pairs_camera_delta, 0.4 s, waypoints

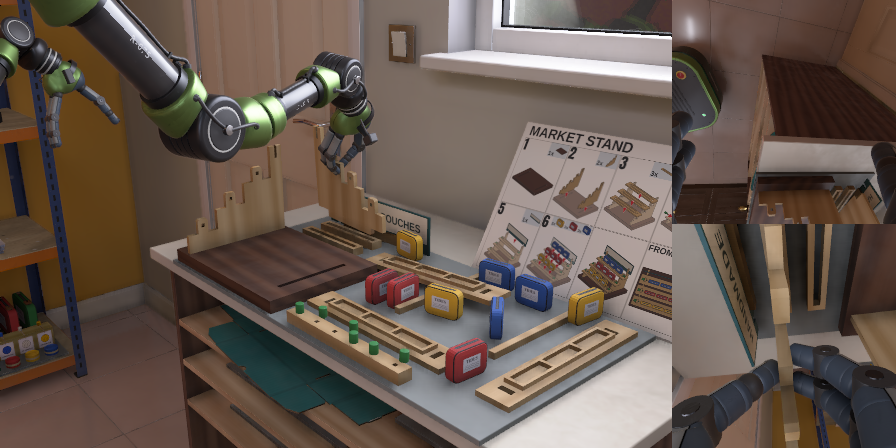R 5 -125 1556, -24 75 62, -79 22 -57, 2, tips 0 -9 144, 12 10 146, -12 10 146. L -558 -210 1650, 32 91 27, 68 -42 60, 126, tips 0 75 145, 12 -74 147, -12 -74 147. Base. Camera 1419, -3 -94 -33

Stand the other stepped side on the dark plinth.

R: position x=-4 y=+3 z=-103 rotation rx=+1.7 ry=+28.2 rz=+14.8 grip=-2 thumb thumb_x=+0 thumb_y=+26 thumb_z=-15 index index_x=+0 index_y=-22 index_z=-12 middle middle_x=+0 middle_y=-22 middle_z=-11 | L: position x=+0 y=+0 z=+0
